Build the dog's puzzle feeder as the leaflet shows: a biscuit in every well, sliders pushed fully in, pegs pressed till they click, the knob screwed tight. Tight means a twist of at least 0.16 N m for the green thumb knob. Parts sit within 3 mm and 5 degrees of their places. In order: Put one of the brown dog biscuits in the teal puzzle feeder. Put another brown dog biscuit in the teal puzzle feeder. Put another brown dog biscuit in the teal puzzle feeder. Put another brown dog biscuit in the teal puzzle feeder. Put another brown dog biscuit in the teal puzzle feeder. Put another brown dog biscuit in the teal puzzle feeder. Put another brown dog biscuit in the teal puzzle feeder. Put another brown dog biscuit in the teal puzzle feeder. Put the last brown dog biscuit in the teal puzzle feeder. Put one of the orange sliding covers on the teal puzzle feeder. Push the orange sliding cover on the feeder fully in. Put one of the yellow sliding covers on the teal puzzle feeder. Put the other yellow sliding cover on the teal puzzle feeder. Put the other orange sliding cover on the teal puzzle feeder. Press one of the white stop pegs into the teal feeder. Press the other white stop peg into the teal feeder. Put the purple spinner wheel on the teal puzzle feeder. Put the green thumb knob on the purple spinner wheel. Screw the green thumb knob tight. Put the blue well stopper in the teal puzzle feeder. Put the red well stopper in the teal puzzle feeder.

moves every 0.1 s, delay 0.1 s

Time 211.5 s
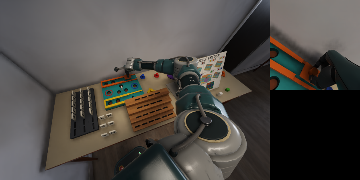C555 R485652396503600500468501595007t515531624i516560626m507545563r490542556l478542551e559575331 E465554

R499502497500501496500
R499501497500501498500
R500499498
hold
hold
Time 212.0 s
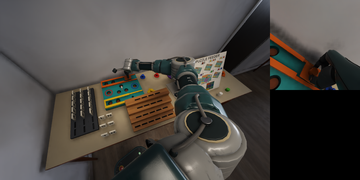C555 R485653395509600500470503595007t515531624i516560626m507545563r490542556l478542551e557575332 E466554

hold
R500500499500498500500
R501502501500495500500
R501503501500494499500
R501504499
R500504498500499500500
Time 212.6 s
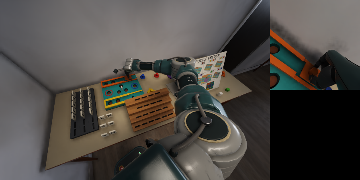C555 R486654396510600500464503593007t515531624i516560626m507545563r490542556l478542551e557575332 E466554

R500504498
R499504499
R499504499
R500503499
R500503498
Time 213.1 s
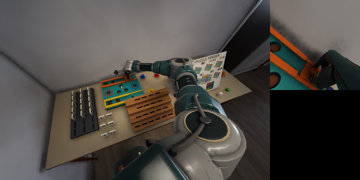C555 R486657396510600500464503593007t516531624i516560626m507545563r490542556l478542551e556577332 E465554

hold
R500499499
hold
hold
R500499498
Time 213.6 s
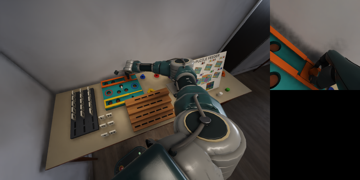C555 R486658396510600500464503593007t515530624i516560626m507545563r490542556l478542551e556577332 E466554

hold
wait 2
R498499498
R496499497
R495499497
R495499497
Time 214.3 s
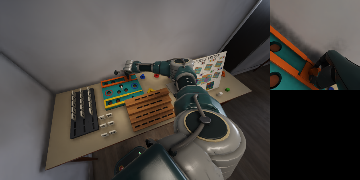C555 R485658395510600500464503593007t515530624i516560626m507545563r490542556l478542551e556577332 E466554

R495499498
R495499498
R496499497
R495500497
R495500497
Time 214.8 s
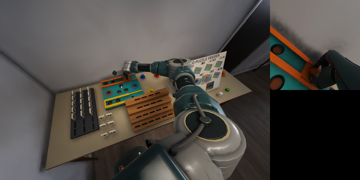C555 R483658395510600500464503593007t515530624i516560626m507545563r490542556l478542551e554578332 E466554

R496499497
R497499497
hold
hold
R499499499
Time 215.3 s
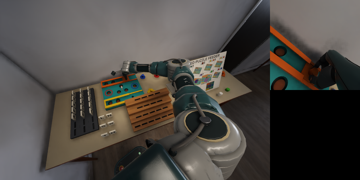C555 R481658394510600500464503593007t515530624i516560626m507545563r490542556l478542551e553578332 E466554

R494499497
R487499494500501500500
R479500491
R472500489
R466500487
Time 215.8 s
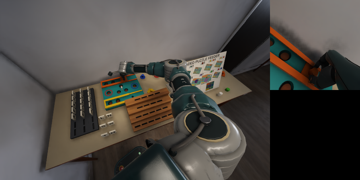C555 R476658392510599501466503594007t515531624i515560626m507545563r490542556l478542551e549579332 E466554

R458500483
R455500481e471504501
R456500481e471503500
R458500482e471504499
R461500483
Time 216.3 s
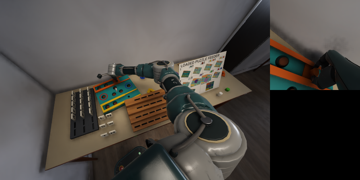C555 R458657387511599501466503594006t510532624i515561626m507545563r490542556l478542551e536581333 E466554

R458500481
R455500479
R460500481
R468500483
R475500487
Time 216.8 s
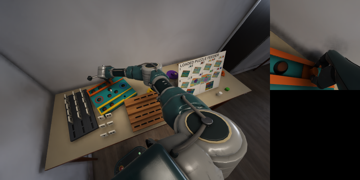C555 R444657382512599501468503595006t511532624i515561626m507545563r490542556l478542551e522583331 E466554

hold
hold
hold
hold
hold
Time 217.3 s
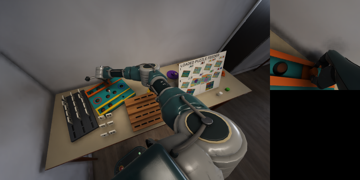C555 R442657381511599501467503594006t511532624i515560626m507545563r490542556l478542551e520584331 E465554

hold
hold
hold
R493500495
R498500498
R504499501
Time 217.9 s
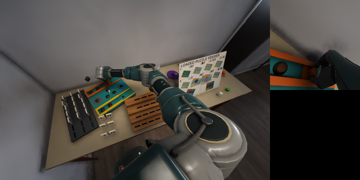C555 R441657381511599501467503594006t512532624i515560626m507545563r490542556l478542551e520584331 E465554

R506499502
R507499504
R507499505t503510497r499501500
R507499504t502507498i501492498r500501500
Rt501502499i500497499r500500499
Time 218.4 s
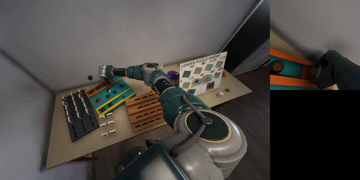C555 R445657383510600500465503594006t512531624i516559626m507545563r490543556l478542551e524583331 E466554

Rt501500500i500501500r500499500
Rt500499500i500501500
Rt500499500i500502500
R500499499t500498500i500502500
Rt501495500i500507500m500500502r500500501l500499501
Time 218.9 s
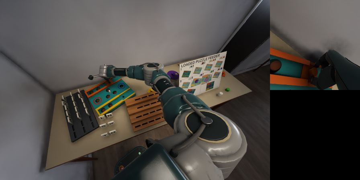C555 R446657383510600500465503594010t512529624i516562626m507545563r490542556l478542551e525583332 E466554

Rt502494500i500507500m500501504r500499502
Rt502497500m499499505r500499506l501498505
Rm499500506r500499504l501499504
R500498498m499499505l501499506
R500492498m500500503r500500502e500494502
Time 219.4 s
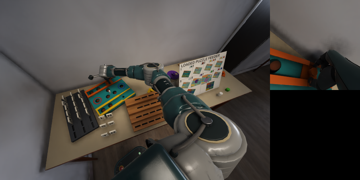C555 R446657383510600500465503594018t514524624i516569626m506545569r490541561l479540555e525583331 E466554

R500486498t501500500m500500502l500499503
R497484492500497502500m500500502r500500502
R494486485499493504500r500500502l500500501
R491491479499488505500r500500502
R488497474499485505500m500500501r500500502
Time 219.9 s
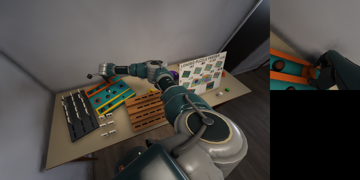C555 R444651379506600500458502591018t515524624i516569626m506544573r490540564l478539559e529581333 E466554

R488502473499484505500r500500502
R488504475499484505500m500499501
R490505479499487503500
R492505483500491501500e499500500
R495503490
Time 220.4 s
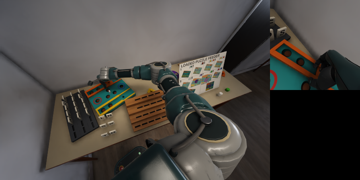C555 R438653367498600499436500577017t515524624i516569626m506543574r490540566l478539559e534582333 E465554

R498500496500498500500
hold
hold
R500504499501502500500
R499509499501502499500
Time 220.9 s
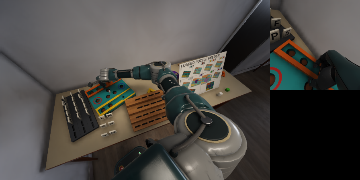C555 R437653366498600499433499575017t515524624i516569626m506543574r490540566l478539559e533582333 E466554

R498510499
R499509500500501499500
R500508499
R500506498
hold
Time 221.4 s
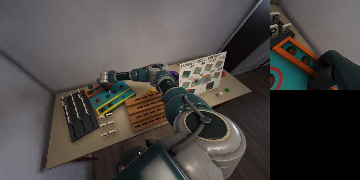C555 R437659366500600500435500576017t515524624i516569626m506543574r490540566l478539559e531585332 E466554

R500500499
Rt500502500i499496499
Rt500504500i500494499
Ri500495500
Rt500504500i500496500
Rt500503500i500496500
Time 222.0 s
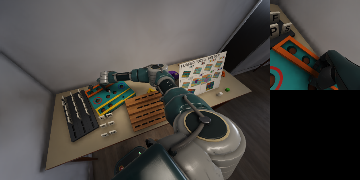C555 R437659366500600500435500576011t515528624i516564625m506543574r490540566l478539559e531585331 E466554

Rt500503500i500495500
Rt499503500i500496500
Rt500504500i500501500
Rt500504500
Rt500504500
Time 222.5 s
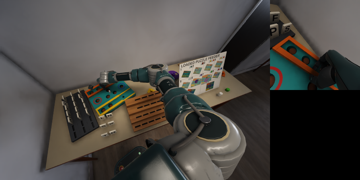C555 R437659366500600500435500576005t515532624i516562626m506543574r490540566l478539559e531585331 E466554

Rt501505498i501492498r500500499
Rt502516494i503480493m500500497r500500497l501500498
Rt503526488i505471487
Rt503528487i505471486m500500497r500500497l501500497
Rm500500497r500500497
Rt503527488m500500497r500500497l500500498
Rm500500497r500500497l500500498
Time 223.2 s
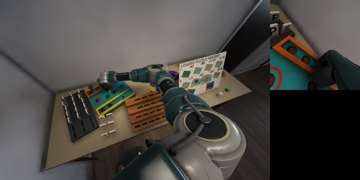C555 R437659366500600500435500576001t516535623i517560625m506543570r490540562l479539556e531585331 E466554

Rm500500497r500500497l500501498
hold
R500499498500501500500m500500497r500501497l500501498
R501499499500502500500
R503499500500502500500
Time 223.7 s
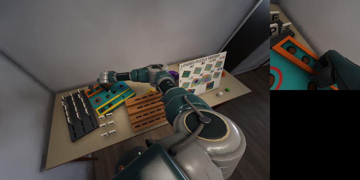C555 R437659366500600500435500576002t516535623i517560625m506544566r490540559l479540554e531585331 E466554

R505499501500503500500i504471486m500501498r499501499l500501498
R507499502500504500500
R508499503500504500500
R510500503501505499500r500502499
R510499504501505499500
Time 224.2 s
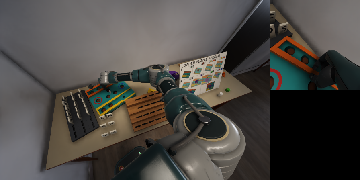C555 R438659366499600500439500580002t516535623i517560625m506545563r490542556l478542551e533586331 E466554

R511499504500504499500
R511500504500504499500
R511500504500504499500
R510499505500504499500
R511499505501504499500
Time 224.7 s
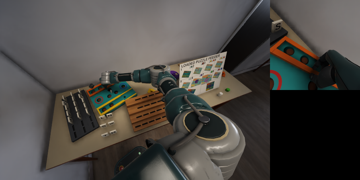C555 R441659368499600500445500584002t516535623i517560625m506545563r490543556l478542551e534586331 E465554

R511500505501503499500
R510500504500503499500
R510499504500503499500
R511499505500503499500
R511500505500503499500
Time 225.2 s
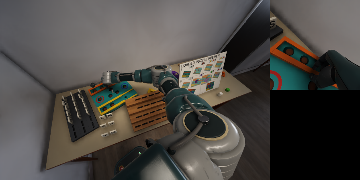C555 R443659369499600500449500586002t516535623i517560625m506545563r490543556l478542551e536586331 E465554

R511500505501503499500
R511499504501503499500
R511499504500504499500e503496502
R511500504
R510499504500503499500
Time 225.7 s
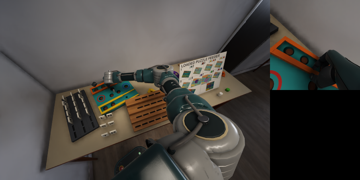C555 R447659371499600500453500588002t516535623i517560625m506545563r490543556l478542551e538586331 E466554

R511499505500504499500
R511500505
R511499504501503499500
R511499504501504499500
R511500505
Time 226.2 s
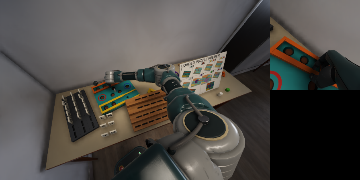C555 R449659372499600500456500590002t516535623i517560625m506545563r490543556l478542551e540585331 E466554

R510499505500503499500
R511499504500504499500
R511500504
R510500504500503499500
R511499505500503499500
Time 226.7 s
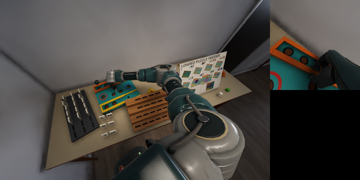C555 R452659373499600500460500592002t516535623i517560625m506545563r490543556l478542551e541585331 E466554

R511499505501503499500
R511499505501503499500
R510499504
R508499503500502499500
hold
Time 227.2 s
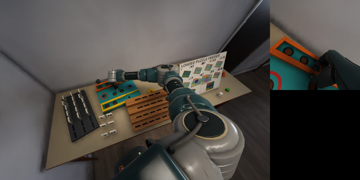C555 R455659375499600500463500593002t516535623i517560625m506545563r490543556l478542551e543585331 E466554

hold
hold
R508499503500502499500
R512499505500503499500
R515499506501504499500
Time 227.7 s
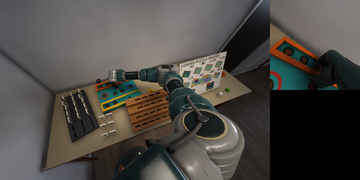C555 R456659375499600499465500594002t516535623i517560625m506545563r490543556l478542551e543585331 E466554

R516499507501504499500
R516499507500504499500
R517499508500505499500
R517499508500505499500
R516499507500505499500
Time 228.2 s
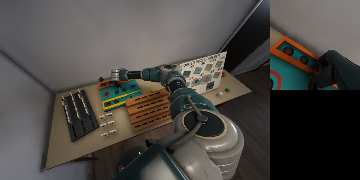C555 R462659378499600500471500596002t517535624i517559625m506545563r490543556l478542551e546585331 E466554

R515499506501504499500
R514499506501503499500e505495501
R511499504
hold
R503499500500498499500
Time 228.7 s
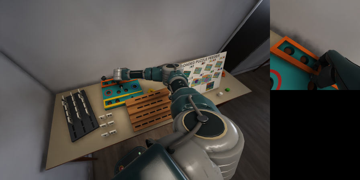C555 R466659380499600500475500597002t517535624i517559625m506545563r490543556l478542551e549584331 E466554

R500499499500496499500
R500499499500497499500
Rt503526488
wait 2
Rt502514495i502484494
Rt500501500i500500501
Rt500499500i500501500
